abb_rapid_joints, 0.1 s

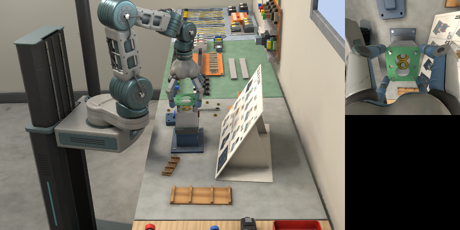R joints 30 -85 -13 133 0 60 88, 340 116 985, -1 -1 -100, 84 -54 0, 113, tips 0 -66 157, 66 0 157, 0 67 157, -66 0 157. Torso joints 584. Base. Camera 767 -1436 1713, -27 86 -44, 96 27 -5
MoveAbsJ [29.8,-85.2,-12.8,133.1,-0.2,60.2,88.4], vmax, fine, tool0;
g_MoveTo 113.4;
Set_thumb [0.0,-65.6,156.9];
Set_index [66.5,0.0,157.1];
Set_middle [0.0,66.8,157.2];
Set_ring [-66.2,0.0,157.2];
Set_torso [584.4];
Set_base [0.0,0.0,0.0];

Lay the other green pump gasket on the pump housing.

MoveAbsJ [29.8,-85.2,-12.1,134.2,-0.2,58.3,88.4], vmax, fine, tool0;
g_MoveTo 98.8;
Set_thumb [0.0,-60.8,157.0];
Set_index [60.2,0.0,157.3];
Set_middle [0.0,60.0,157.3];
Set_ring [-59.8,0.0,157.3];
